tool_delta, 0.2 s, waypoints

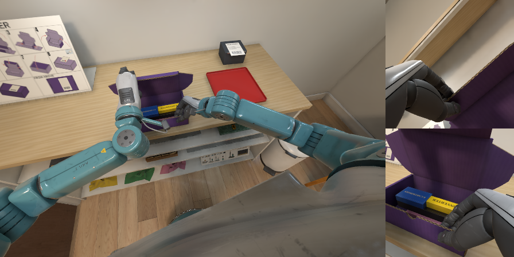R -56 473 348, -55 82 -15, -26 0 97, 1, tips 16 39 124, 22 55 126, 4 55 125. L -186 319 380, -22 47 85, 12 88 -45, 1, tips 15 -40 124, 18 -56 126, 4 -56 127. Base. Camera 528, 0 84 53, 100 0 0

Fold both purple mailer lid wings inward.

R500500500500500500503t500499500i500502500m500501500 L498491504493500500503t500501500i500499500m500499500 B500500500
